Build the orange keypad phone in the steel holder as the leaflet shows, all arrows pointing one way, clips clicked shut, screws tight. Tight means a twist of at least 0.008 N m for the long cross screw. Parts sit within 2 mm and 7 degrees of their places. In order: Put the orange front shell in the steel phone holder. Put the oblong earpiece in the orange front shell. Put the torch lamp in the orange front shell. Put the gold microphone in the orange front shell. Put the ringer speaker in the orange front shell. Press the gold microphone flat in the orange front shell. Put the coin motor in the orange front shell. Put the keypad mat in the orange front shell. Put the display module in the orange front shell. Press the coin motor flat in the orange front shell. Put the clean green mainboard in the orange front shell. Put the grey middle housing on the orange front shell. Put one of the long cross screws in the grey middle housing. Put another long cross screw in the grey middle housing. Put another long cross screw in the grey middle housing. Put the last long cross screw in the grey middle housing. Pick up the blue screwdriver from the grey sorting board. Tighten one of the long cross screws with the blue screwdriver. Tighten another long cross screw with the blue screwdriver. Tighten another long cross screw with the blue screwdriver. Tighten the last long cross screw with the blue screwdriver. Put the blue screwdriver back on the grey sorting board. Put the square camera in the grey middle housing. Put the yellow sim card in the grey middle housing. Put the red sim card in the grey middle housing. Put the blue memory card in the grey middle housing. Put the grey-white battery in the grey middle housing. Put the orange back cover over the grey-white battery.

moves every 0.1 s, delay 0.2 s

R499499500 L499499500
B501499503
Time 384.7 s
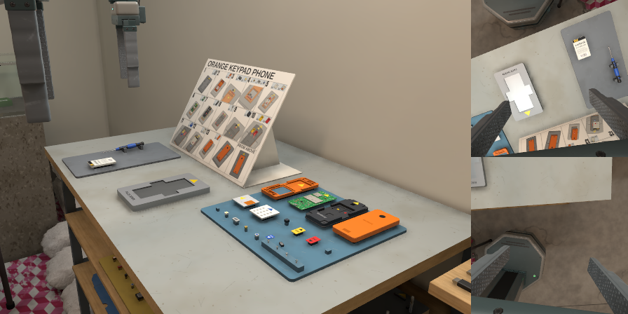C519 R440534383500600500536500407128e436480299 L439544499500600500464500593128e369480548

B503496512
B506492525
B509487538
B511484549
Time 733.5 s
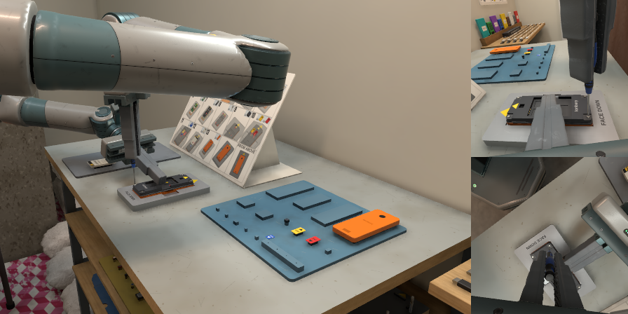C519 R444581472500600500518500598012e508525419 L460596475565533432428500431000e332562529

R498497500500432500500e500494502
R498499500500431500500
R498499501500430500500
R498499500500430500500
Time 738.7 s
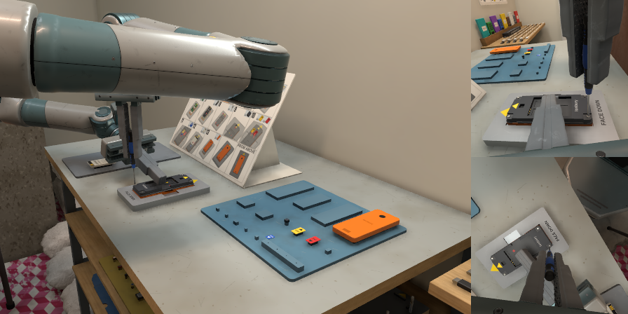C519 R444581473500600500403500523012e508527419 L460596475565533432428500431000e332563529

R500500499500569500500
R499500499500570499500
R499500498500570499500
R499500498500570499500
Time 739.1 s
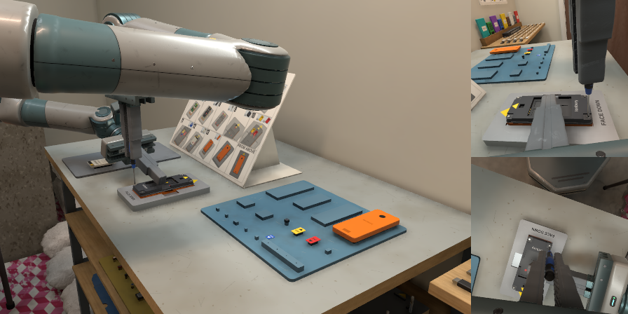C519 R444581473500600500447500585012e508527419 L460596475565533432428500431000e332563529

R499499499500556500500e501495499
R499496499500513500500e503482499
R499493500500470500500e502480501
R499493501500441500500
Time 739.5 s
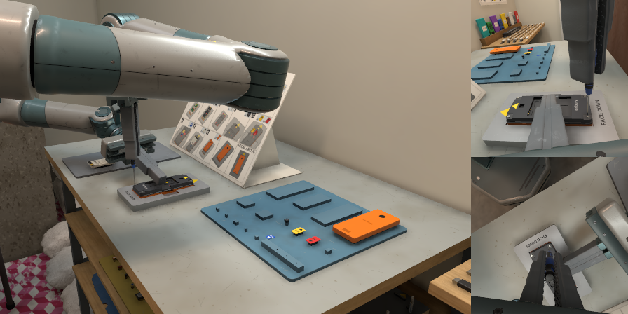C519 R444581472500600500520500598012e508526419 L460596475565533432428500431000e332563529

R498495501500432500500
R498498501500431500500
R498498500500431500500
R498499500500430500500e500497501
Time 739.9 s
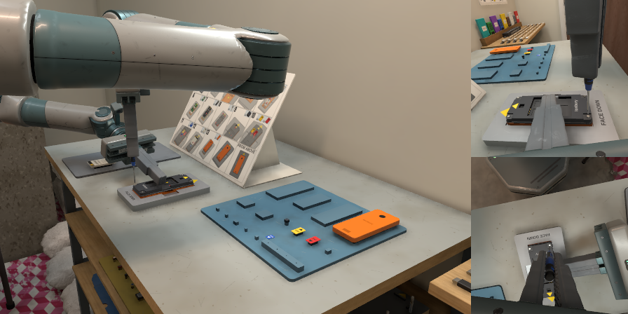C519 R444580472500600500465501594012e509523419 L460596475565533432428500431000e331563529

R498499500500430500500
R498499500500430500500
R498499500500430500500
R498499499500430500500
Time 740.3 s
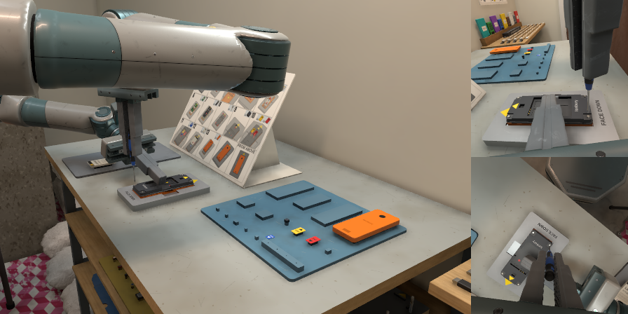C519 R444579473500600500404501526012e508522419 L460596475565533432428500431000e332563530

R497499499500430500500e500500500
R497499499500431500500
R498499499500431500500
R498499498499430500500
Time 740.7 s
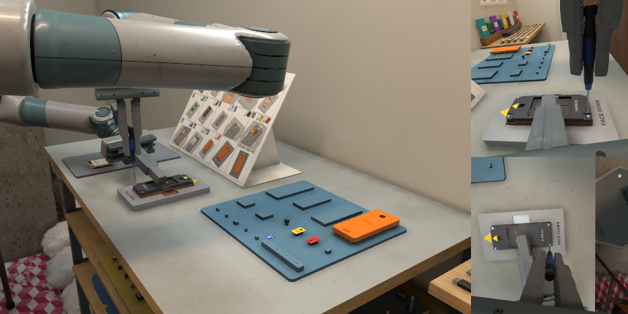C519 R444579473500600500411500454012e508522419 L460596475565533432428500431000e331563529

R499499498499430500500e500496501
R499499498500430500500
R499499499500430500500
R499499498500430500500
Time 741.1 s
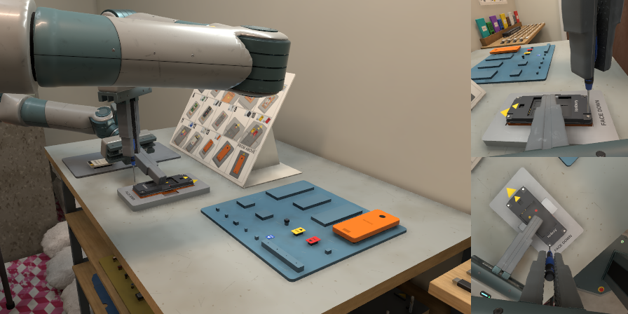C519 R444579472500600500486500401012e509521419 L460596475565533432428500431000e332563529

R499499499500430500500
R499499499500431500500e499498501
R500499499500431499500
R500499499500430499500
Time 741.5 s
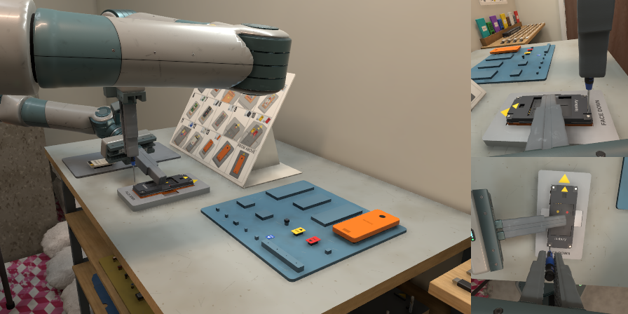C519 R444579472500600500565500424012e509521419 L460596475565533432428500431000e331563530

R500499499500430499500
R500499499500430500500
R500501500500430500500e500500499
R500503500500435500500
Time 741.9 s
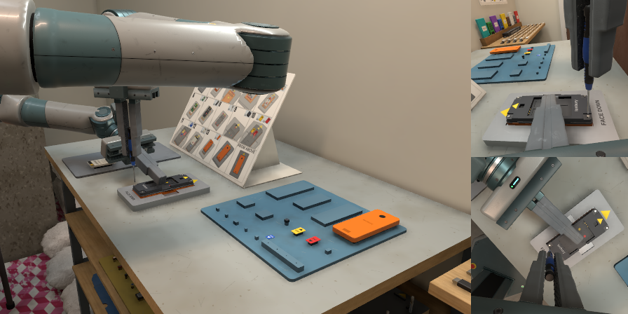C519 R444579472500600500599500488012e509521419 L460596475565533432428500431000e331563530

R499504500500473499500
R498505499500518500500
R498503499500553500500e499503501
R498502499500566500500
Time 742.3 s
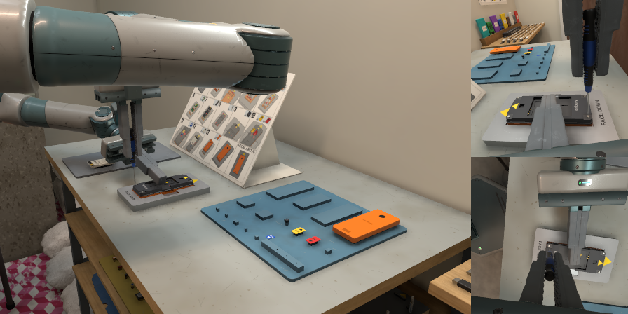C519 R444580472500600500583500556012e509521418 L460596475565533432428500431000e332563529

R497502499500570500500
R497502500500571500500
R497502500500571500500e499504502
R498502500500570501500
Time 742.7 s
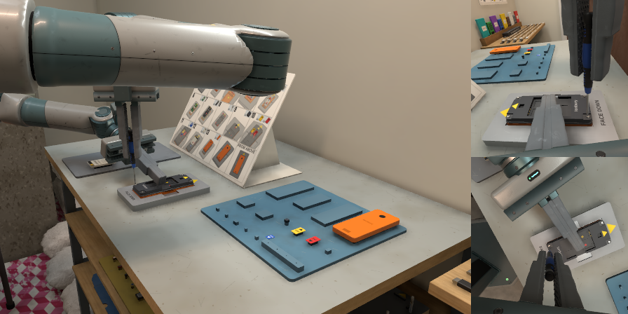C519 R444581472501600500598499480012e509522419 L460596475565533432428500431000e332563529

R498502501501570501500
R498502501501571500500
R498502501501571500500e500504500
R498502501501571500500
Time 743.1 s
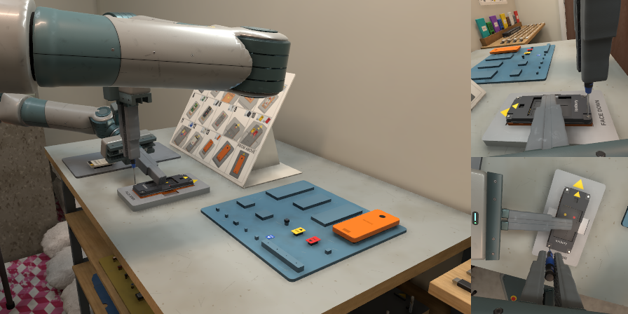C519 R444581472500600500550500413012e508523419 L460596475565533432428500431000e332563529

R499502501501570500500
R499502501501570500500e500502500
R500502501501564500500
R499502501501543500500
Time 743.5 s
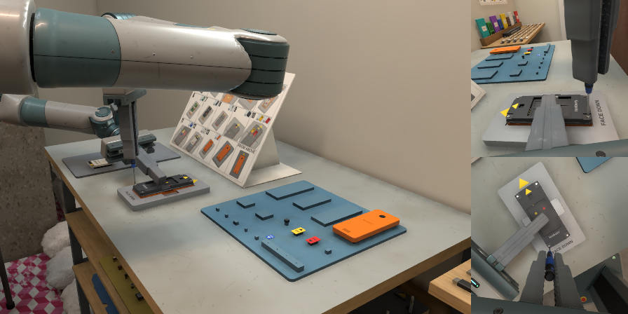C519 R444581472501600499468500405012e508523420 L460596475565533432428500431000e332563529

hold
R499501500
hold
hold
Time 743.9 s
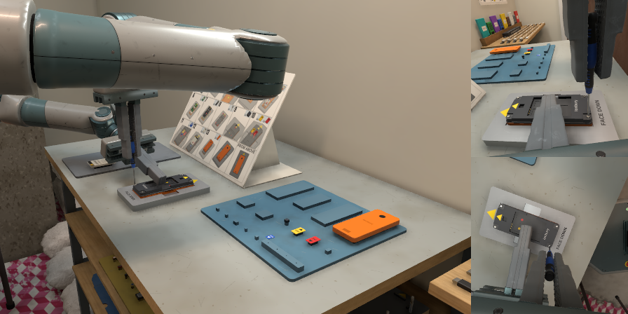C519 R444581473501600499428500430012e508523420 L460596475565533432428500431000e332563529

R500502500501524500500
R500502500501548500500
R500502500501565500500
R500502500501569500500
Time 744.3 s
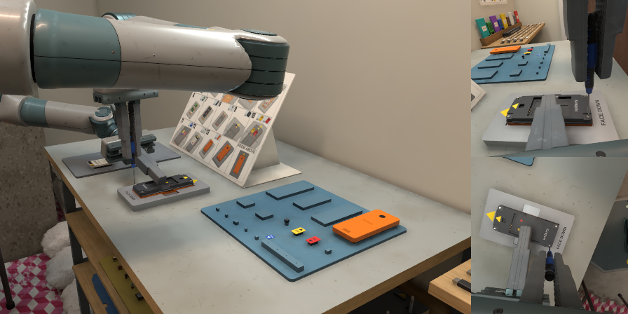C519 R444581473500600500419500441012e508524419 L460596475565533432428500431000e332563529

R500502500500570500500e500504499
R500502500500571500500
R500502500500571500500
R500502499501571500500
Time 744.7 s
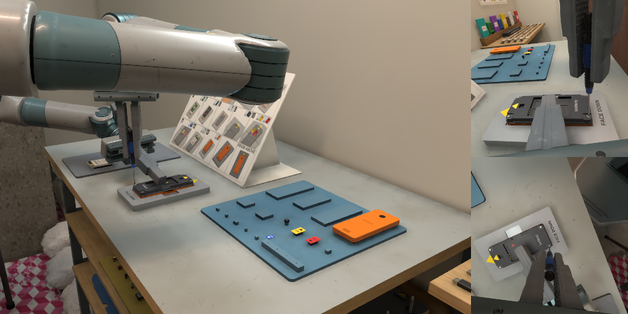C519 R444581473500600500400500509012e508525419 L460596475565534432428500431000e332563529

R500502499501571500500e500503498
R500502499501571500500
R500502499500571500500
R499502499500570500500
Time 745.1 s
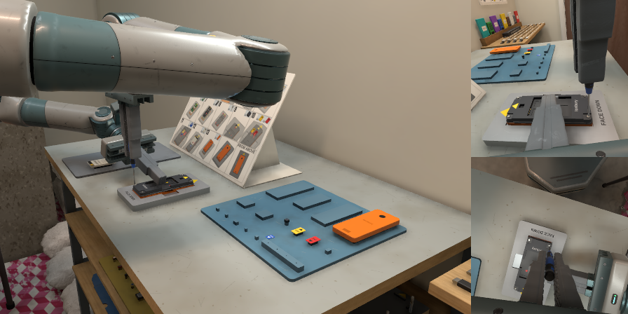C519 R444581472500600500450500587012e508526418 L460596475565533432428500431000e332563529

R499500499500549499500e501491501
R499496499500505499500e502482501
R499494500500463500500e502483500
R498494501500439500500e500491502
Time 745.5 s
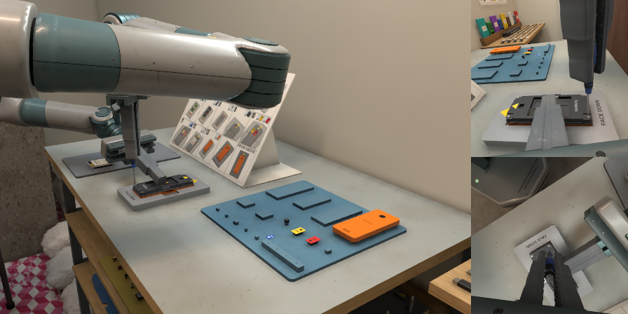C519 R444581472500600500519500598012e509523419 L460596475565533432428500431000e332563529

R498496501500432500500e500497501
R498498500500431500500e499498502
R498499500500431500500
R498499500500430500500
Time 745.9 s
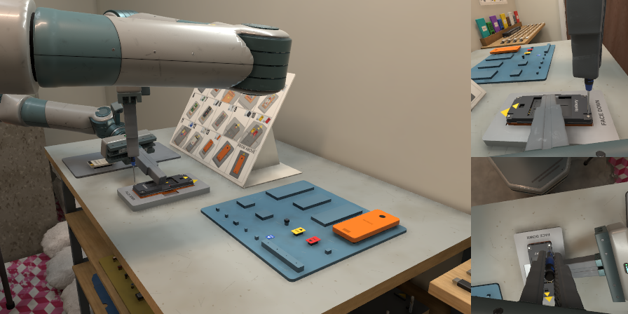C519 R444579473500600500452500588012e509521419 L460596475565533432428500431000e331562529

R498499500500430500500
R498499500500430500500
R498499499500430500500e500499500
R498499499500430500500
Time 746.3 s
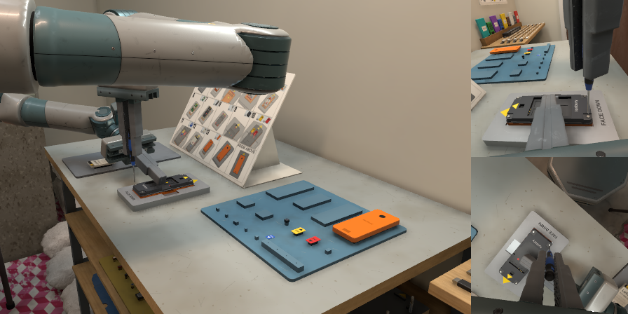C519 R444579473500600500402500522012e509521419 L460596475565533432428500431000e332563529

R498499499500430500500
R497500499500431500500
R498499499500431500500e499498502
R498499499500430500500
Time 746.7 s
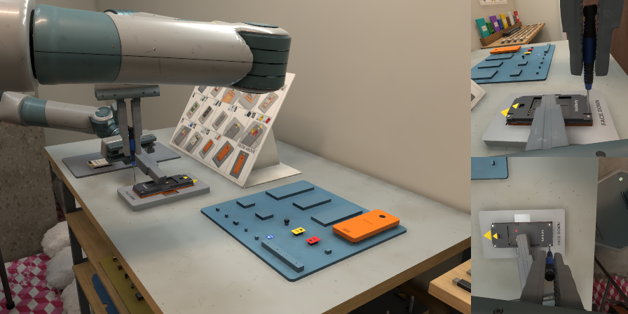C519 R444579473500600500419500441012e509521419 L460596475565533432428500431000e332562529

R499499498500430500500
R498499498500430500500
R499499498500430500500e499498501
R499499499500430499500
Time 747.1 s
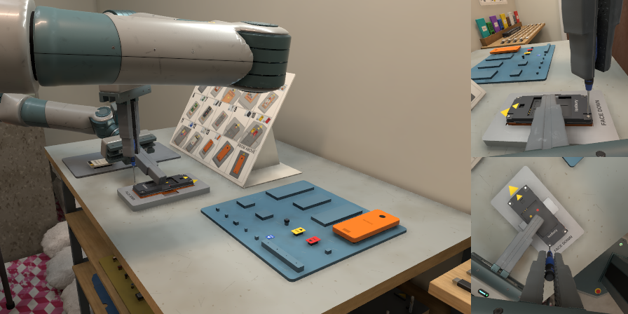C519 R444580472500600500490500400012e509520419 L460596475565533432428500431000e332563529

R499499499500430499500
R499498499500431500500
R500499499500431500500e500498499
R500499499500430500500
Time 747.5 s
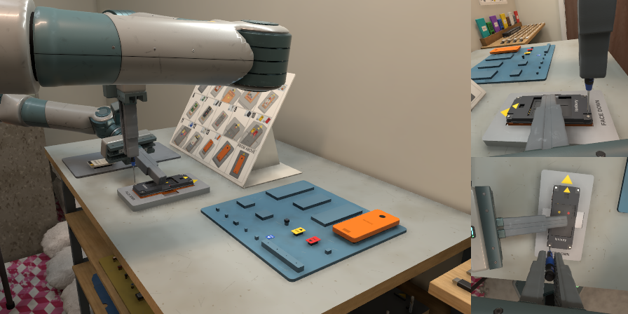C519 R444580472500600500569500427012e509520419 L460596475565533432428500431000e332563530

R500499499500430499500
R500500499500430499500
R500501500500430499500
R500503500500440500500e500502499
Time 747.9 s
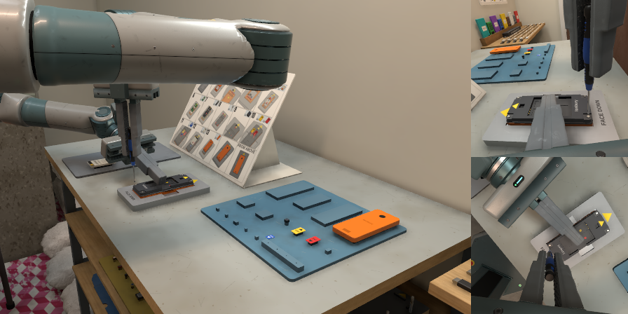C519 R444579472500600500600500503012e509519418 L460596475565533432428500431000e332563529

R499504500500480500500
R499504499500522500500
R498503499500551500500
R498502499500561500500e499503501
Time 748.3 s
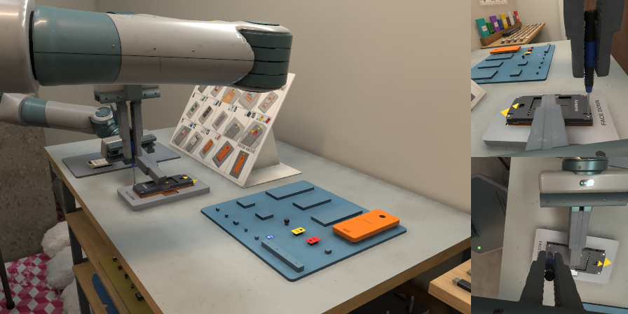C519 R444581472500600500585500553012e509520418 L460596475565533432428500431000e332563529

R498502499500563500500
R498502500500564500500
R498502500500564500500e500502501
R498502500500564500500
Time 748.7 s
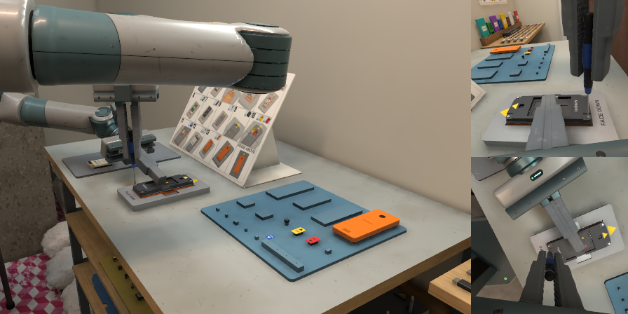C519 R444581472500600500599500485012e509521418 L460596475565533432428500431000e332562529

R498502500500564500500
R498502500500559500500
R498502500500540500500
R498502500501520500500
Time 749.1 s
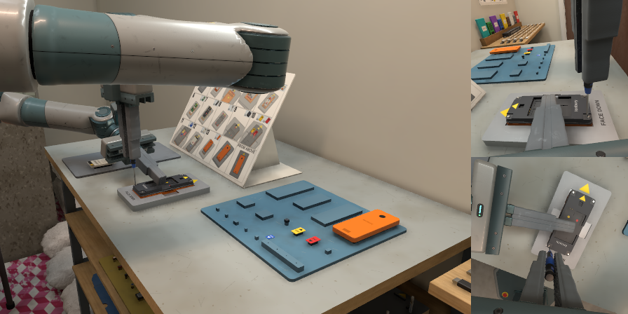C519 R444581472501600500561499421012e509521419 L460596475565533432428500431000e332563529

hold
hold
R499502500500501501500
hold
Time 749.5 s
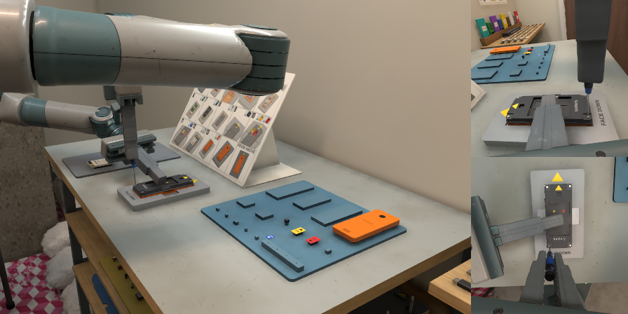C519 R444581472501600500539500408012e508521419 L460596475565533432428500431000e332563529

hold
R498502500501521500500
R498502500501539500500e500501500
R498502500501537500500
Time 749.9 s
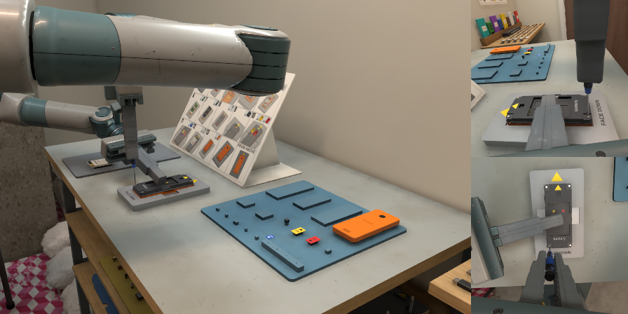C519 R444581472500600500537499407012e509522419 L460596475565533432428500431000e332563529

R498502500500521500500
hold
hold
hold
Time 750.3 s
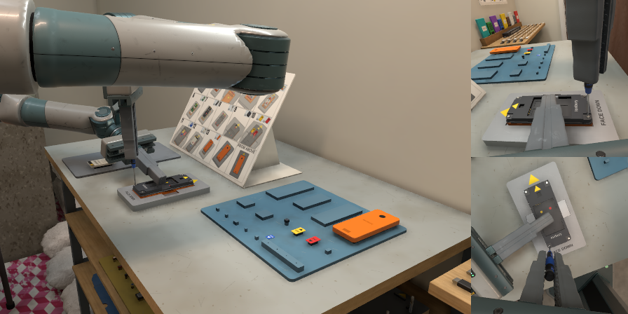C519 R444581472501600500502500400012e508521420 L460596475565533432428500431000e332563529

R498501500501513501500
R498501501501525501500
R498502501501534501500
R498501500500534500500
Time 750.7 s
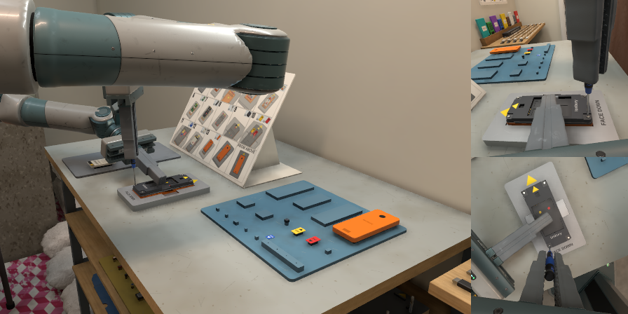C519 R444581472501600500498500400012e508521420 L460596475565533432428500431000e332563529

R498501500500528500500
R498501500501520500500
R498501500501515500500
R498501499501513500500
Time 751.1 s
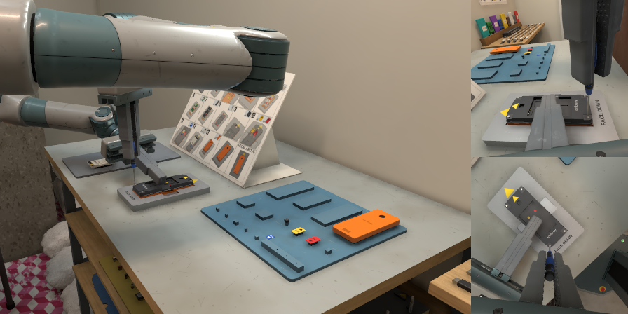C519 R443581473500600499458500409012e508522420 L460596475565533432428500431000e332563529

R499501499500513500500
R499501499500514501500
R499501500500520501500
R500501500500528500500
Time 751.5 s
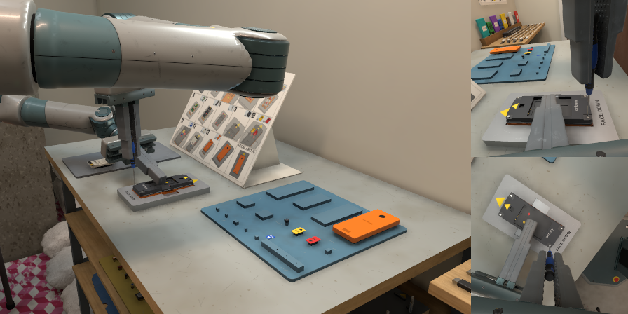C519 R443581473501600500444500417012e508523420 L460596475565533432428500431000e332563529

R500501500500533500500e500499500
R499501501500536500500
R499501501501536500500
R498501500501537500500
